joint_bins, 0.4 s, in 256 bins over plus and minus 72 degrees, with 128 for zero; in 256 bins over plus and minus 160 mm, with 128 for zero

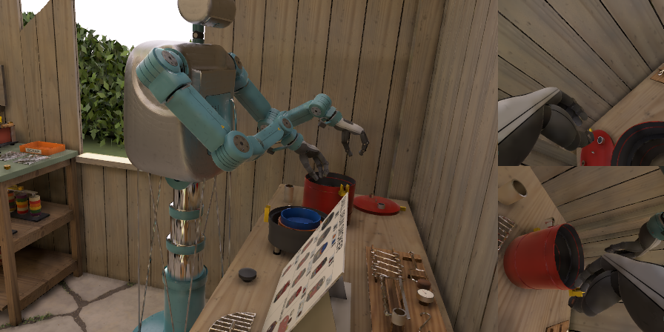R joints 46 -4 -76 88 0 -69 13, 447 143 998, 52 -19 -83, 46 88 9, 20, tips 15 30 124, 21 64 125, 4 66 125. L joints 30 34 -25 109 8 -80 38, 550 296 1065, 23 13 -96, -95 -17 -25, 23, tips 15 -28 124, 22 -66 125, 4 -66 126. Torso joints 439. Base. Camera 663 -1216 1401, -32 91 -27, 94 35 6

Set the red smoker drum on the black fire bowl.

135 125 117 125 131 130 134 61 128 128 128 128 128 128 128 128 128 124 145 132 135 151 148 107 59 128 128 128 128 128 128 128 128 128 128 128 128 128
